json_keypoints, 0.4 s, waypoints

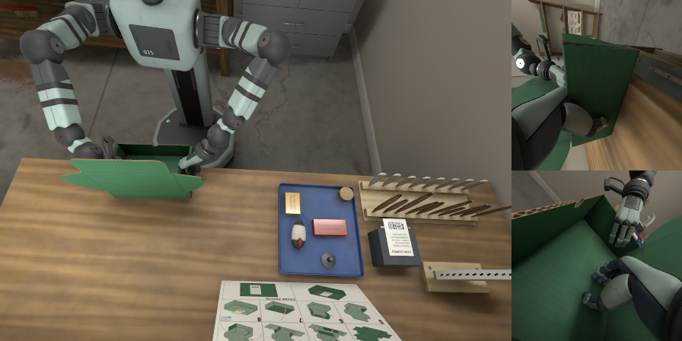R 551 17 834, 1 1 -100, 3 100 1, 27, tips 13 22 103, 17 61 104, 3 63 104, -10 66 102. L 541 172 850, 58 3 -81, -11 99 -4, 3, tips 13 -29 104, 19 -44 104, 3 -45 104, -10 -46 101. Base. Camera 858 367 1687, -41 3 -91, -9 99 7
{"right": {"points": [550.5, 16.0, 953.9, 550.4, -6.4, 833.6, 551.9, 41.0, 834.2], "thumb": [13.2, 22.3, 102.9], "index": [16.8, 61.4, 104.3], "middle": [3.5, 63.2, 104.4], "ring": [-10.1, 65.7, 101.7]}, "left": {"points": [470.9, 168.8, 947.7, 539.4, 183.5, 849.7, 541.9, 160.5, 850.6], "thumb": [13.1, -29.0, 103.8], "index": [18.6, -44.2, 103.8], "middle": [2.6, -45.4, 103.6], "ring": [-10.4, -46.5, 101.0]}, "base": [0.0, 0.0, 0.000]}

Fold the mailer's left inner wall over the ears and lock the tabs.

{"right": {"points": [551.0, 14.1, 935.9, 548.4, -15.4, 816.0, 550.1, 43.1, 815.9], "thumb": [12.6, 13.7, 104.6], "index": [17.4, 65.2, 105.3], "middle": [3.6, 64.3, 104.9]}, "left": {"points": [470.1, 169.9, 927.3, 539.4, 184.4, 829.8, 541.5, 163.6, 830.5], "thumb": [18.4, -67.4, 79.8], "index": [15.8, -25.6, 93.0], "middle": [3.9, -35.6, 98.2], "ring": [-9.9, -42.4, 99.2]}, "base": [0.1, -0.4, -0.001]}
